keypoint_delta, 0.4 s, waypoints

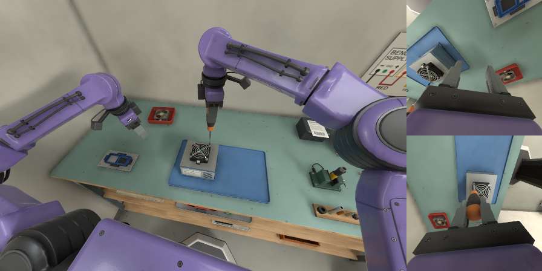R 28 345 380, -1 100 0, 7 0 -100, 29. L -248 430 390, 16 98 13, -63 0 77, 56. Base. Head 16 50. Camera 642, 0 77 64, 100 0 0

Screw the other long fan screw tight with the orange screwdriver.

R500500503467500460534501533 L500500500 B500500500
